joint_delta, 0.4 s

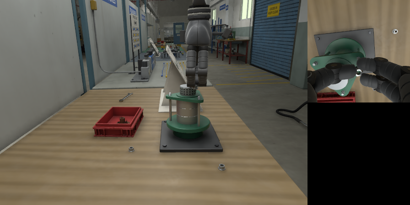R joints 33 130 -70 126 -47 10 89, 227 -764 182, 1 -1 -100, 99 14 1, 2, tips 0 -15 159, 15 6 158, -15 13 161. Torso joints 744. Base. Camera 857 -640 329, -88 -37 -29, -37 93 -4

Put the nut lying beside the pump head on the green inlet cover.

R500485484507511478506499t500504497i500500500m500491495 B500500500
